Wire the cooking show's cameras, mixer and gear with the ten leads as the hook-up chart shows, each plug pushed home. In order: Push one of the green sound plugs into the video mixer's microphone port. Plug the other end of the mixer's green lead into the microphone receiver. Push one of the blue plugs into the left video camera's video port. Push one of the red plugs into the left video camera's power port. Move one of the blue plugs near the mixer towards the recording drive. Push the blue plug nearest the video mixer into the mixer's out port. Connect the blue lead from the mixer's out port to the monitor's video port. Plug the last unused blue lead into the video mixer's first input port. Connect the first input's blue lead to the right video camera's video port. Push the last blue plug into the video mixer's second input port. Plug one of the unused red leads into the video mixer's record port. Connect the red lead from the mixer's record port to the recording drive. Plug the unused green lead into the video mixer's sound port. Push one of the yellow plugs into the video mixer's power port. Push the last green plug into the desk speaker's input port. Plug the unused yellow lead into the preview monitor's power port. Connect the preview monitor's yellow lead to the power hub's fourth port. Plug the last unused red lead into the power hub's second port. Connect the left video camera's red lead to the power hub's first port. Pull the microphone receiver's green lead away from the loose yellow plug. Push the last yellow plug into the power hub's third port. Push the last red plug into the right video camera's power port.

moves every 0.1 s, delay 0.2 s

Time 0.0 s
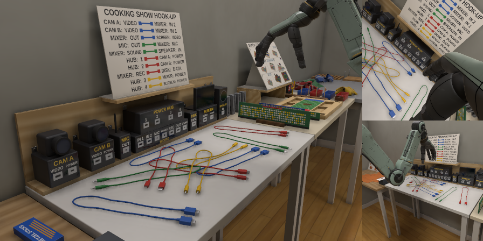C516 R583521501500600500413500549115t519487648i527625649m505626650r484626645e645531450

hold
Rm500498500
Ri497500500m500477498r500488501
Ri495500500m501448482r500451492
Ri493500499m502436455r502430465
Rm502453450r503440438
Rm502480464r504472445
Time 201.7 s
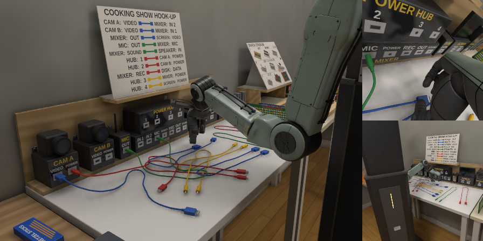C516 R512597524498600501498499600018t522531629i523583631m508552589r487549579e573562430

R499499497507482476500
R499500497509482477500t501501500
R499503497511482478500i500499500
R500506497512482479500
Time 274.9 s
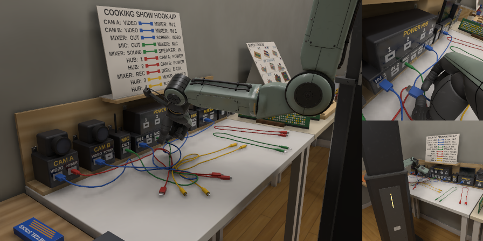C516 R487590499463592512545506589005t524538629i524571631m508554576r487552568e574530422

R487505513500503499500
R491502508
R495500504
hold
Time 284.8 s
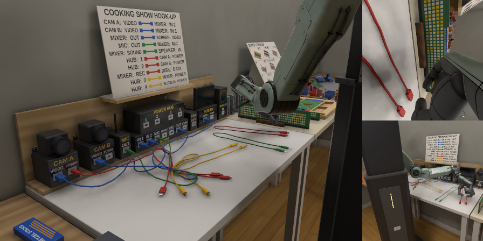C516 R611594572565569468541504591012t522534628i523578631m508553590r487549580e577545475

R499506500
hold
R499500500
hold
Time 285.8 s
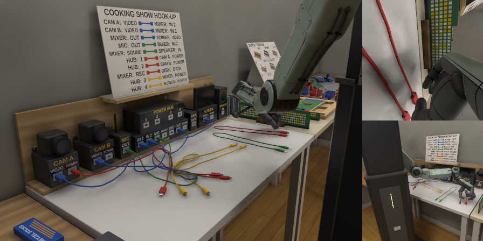C516 R613599572566569469540502592012t522534628i523578631m508553590r487549580e577544477

R506508498
R502506499
hold
hold
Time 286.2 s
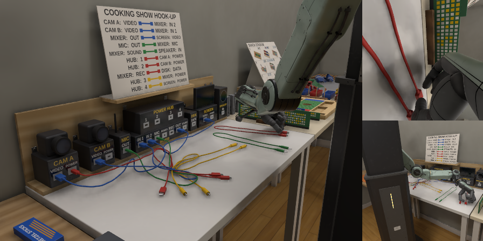C516 R617603571566568467543502590012t522534628i523578631m508553590r487549580e579543477

hold
Rt500501500i500498500
Rt500504500i500495500
Ri501495500
Rt500504500i501495500
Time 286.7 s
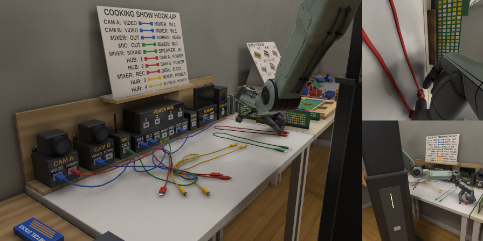C516 R617604571566568467543502590012t522534628i523577631m508553590r487549580e578543477

R500500500i501495500
Rt500502500i500495500
Rt500497500i500499499
Rt501506496i501492495m500500498r500500498
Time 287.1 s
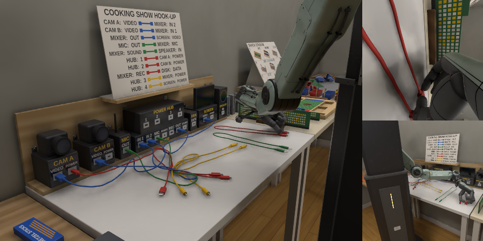C516 R617604571566568468543502590004t522539629i524571631m508553590r487549580e579543477

Rt502516491i503485490m500499496r500500496
Rt503523488i504480487
Rm500500496r500500496
R500499500t503524488i505478487m500500496r500500497
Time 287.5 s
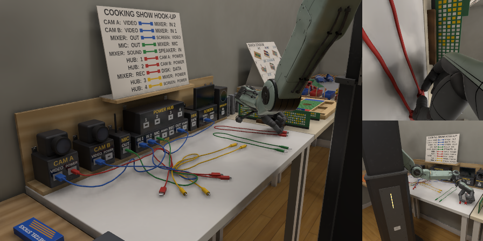C516 R617604571566568468543502590003t522539628i524570630m508552587r487549577e579543477

R500496500m500500496r500500497
R500491500t502523487m500500496r500501497
R500487500t502524486m500500496r500501497
R500487500
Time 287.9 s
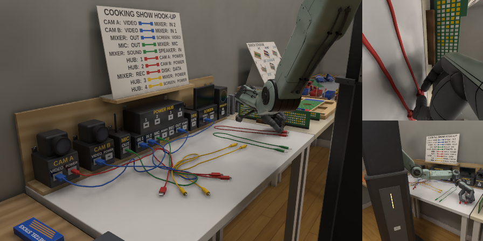C516 R617602571566568468543502590002t523540629i524569631m508552582r487549573e579543477

R500490500i505478485m500501497r500501497
hold
hold
R500500499m500501498r500501498
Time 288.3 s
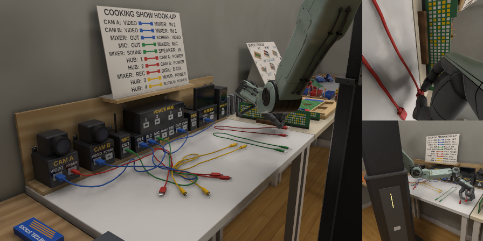C516 R617597571566568468543502590002t523540629i524569631m508553578r487550569e579544476

hold
R500500500
R499503502501500499500
R498507505503500499500
R496511507503500499500
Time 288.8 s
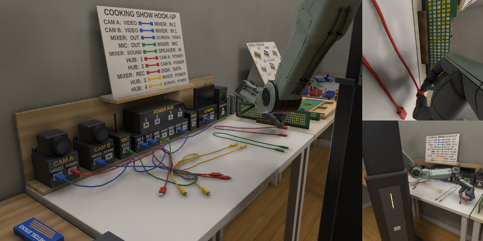C516 R617597571566568468543502590003t523540629i524569631m508554575r487551567e579544476

R496512507503500498500
R497509504
R499506502
hold
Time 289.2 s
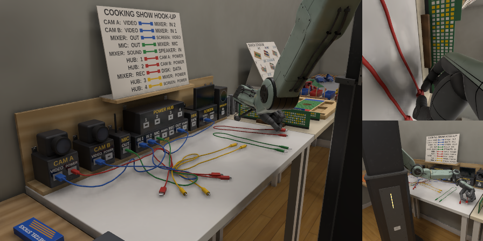C516 R615602574567568470543497590003t523540629i524569631m508554575r487551567e577542479

hold
Rt502518490i504482490
R500502500501500500500t500507497i501494497
Rt500499500i500501500
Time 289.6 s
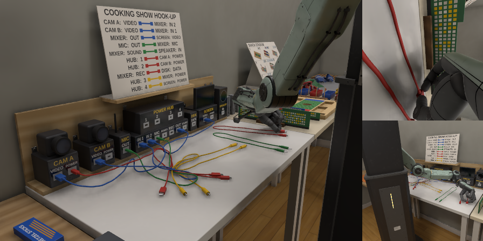C516 R615603574567568471543497590003t522540629i524569631m508554575r487551567e577541480

hold
Rt501498500i500501500
Ri500501500
Rt501496500i500503499
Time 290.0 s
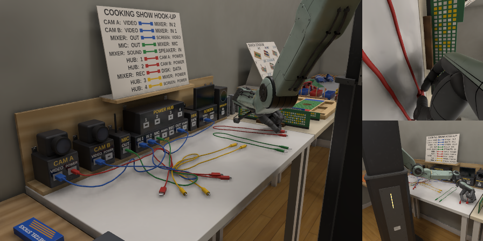C516 R615603575567568471543496590004t521539629i524571631m508554575r487551567e577541480

Rt501493500i499508499m500499504r500499504
Rt500494500i499508499m500499507r500498506
Rt500499500i499504500m500500507r500499506
Rm500500507r500499507
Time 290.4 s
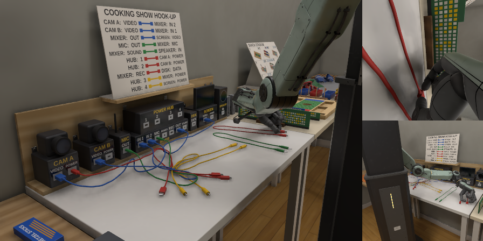C516 R615604574567568471543496590010t522535629i524574631m508554576r487551568e577541480

Rt500502500i500499500m500500507r500499506
Rt500501500m500499506r500499505
hold
Rr500500502
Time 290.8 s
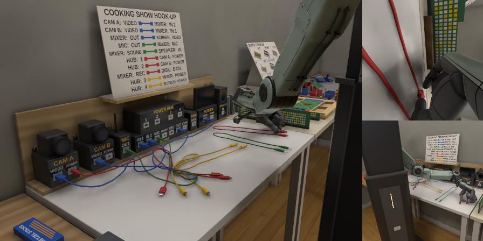C516 R615604575567568471543496590013t522534629i523579631m508553586r487549577e577541480

Rr500500501
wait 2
R498500499499499501500
R497500499498498501500
R498500499
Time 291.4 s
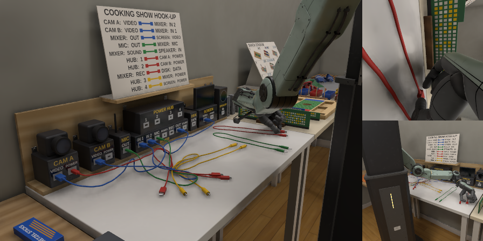C516 R615604575567568471543496590012t522534629i523578630m508552589r487549580e577541480

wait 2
Rt500501500i500498500
Rt500505500i501495500
hold
Ri501495500
